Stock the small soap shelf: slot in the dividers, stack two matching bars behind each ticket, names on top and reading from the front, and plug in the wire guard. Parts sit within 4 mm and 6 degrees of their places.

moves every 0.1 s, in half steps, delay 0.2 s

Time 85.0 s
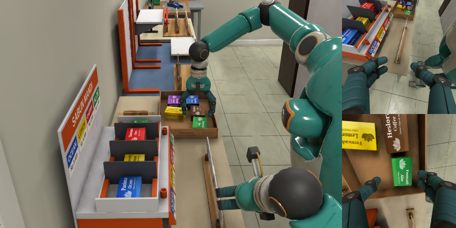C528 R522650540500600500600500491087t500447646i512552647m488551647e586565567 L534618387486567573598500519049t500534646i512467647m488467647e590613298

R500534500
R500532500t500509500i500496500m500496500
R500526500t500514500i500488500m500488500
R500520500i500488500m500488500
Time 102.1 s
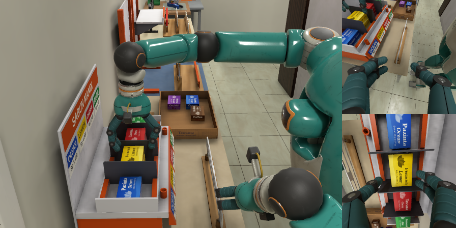C528 R475617444498600501400498499072t500455645i512544647m488544647e522573501 L534618387486566573598500519049t500534646i512467647m488467647e590613298

R538494616e536498610
R539498618
R539504618
R539508618
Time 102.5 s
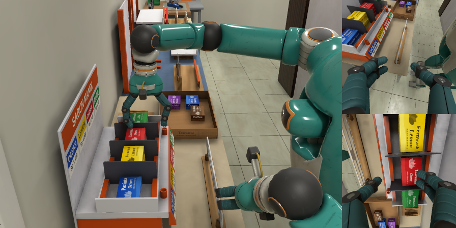C528 R483615468498600501400498499075t500453645i512546647m488546647e530572525 L534618387486566573598500519049t500534646i512467647m488467647e590613298

R536512616501502497500
R536516616
R538522616499500498500
R538526616e583488571
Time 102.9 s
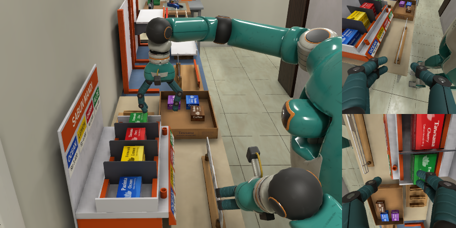C528 R491617494498600501400498500075t500453645i512546647m488546647e545572545 L534618387486566573598500519049t500534646i512467647m488467647e590613298

R536532615e581484559
R535534613e581484550
R535536613e578482543
R537538612
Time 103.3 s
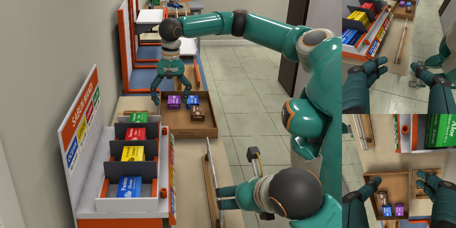C528 R499624519499600500400499500075t500453645i512546647m488546647e563569559 L534618387486566573598500519049t500534646i512467647m488467647e591613298

R537538612
R536536615500502500500
R538538614
R538538614
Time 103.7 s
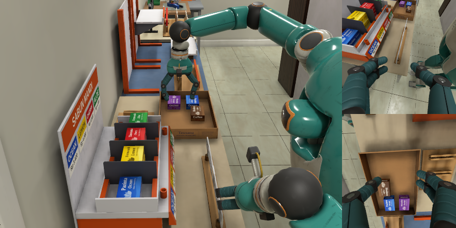C528 R507632543499600500400499500075t500453645i512546647m488546647e578565565 L534618387486566573598500519049t500534646i512467647m488467647e590613297

R537538612
R537538612
R535536611
R533534605502500499500
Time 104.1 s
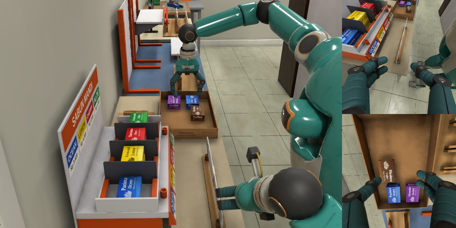C528 R515641568500600500400500501075t500453645i512546647m488546647e587561567 L534618387486566573598500519049t500534646i512467647m488467647e590613297

R529530587
R523524568
R514516546
R508510527
